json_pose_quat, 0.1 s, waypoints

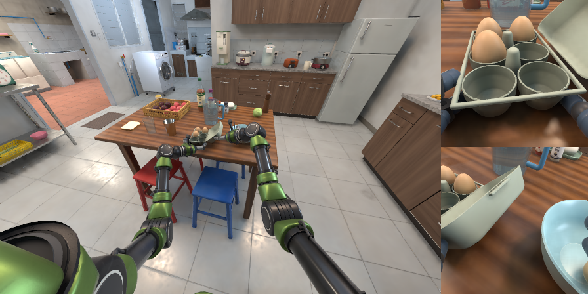R 833 152 91, 78 44 -44, 56 -80 22, 126, tips 0 -75 145, 12 74 147, -12 74 147. L 803 334 18, 96 -6 -27, -8 -99 -8, 89, tips 0 53 145, 12 -58 146, -12 -50 147. Head 13 38. Camera 119 22 555, 77 18 -61, 23 -97 0
{"right": {"position": [0.833, 0.152, 0.091], "rotation": [0.070, -0.789, -0.311, -0.525], "gripper": 0.126, "thumb": [0.000, -0.075, 0.145], "index": [0.012, 0.074, 0.147], "middle": [-0.012, 0.074, 0.147]}, "left": {"position": [0.803, 0.334, 0.018], "rotation": [0.006, -0.795, 0.055, -0.604], "gripper": 0.089, "thumb": [0.000, 0.053, 0.145], "index": [0.012, -0.058, 0.146], "middle": [-0.012, -0.050, 0.147]}, "head": [0.234, 0.657]}

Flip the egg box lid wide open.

{"right": {"position": [0.819, 0.148, 0.101], "rotation": [0.070, -0.789, -0.310, -0.525], "thumb": [0.000, -0.073, 0.146]}, "left": {"rotation": [0.009, -0.795, 0.053, -0.604], "gripper": 0.091, "thumb": [0.000, 0.054, 0.145], "index": [0.012, -0.060, 0.146], "middle": [-0.012, -0.052, 0.147]}, "head": [0.235, 0.661]}
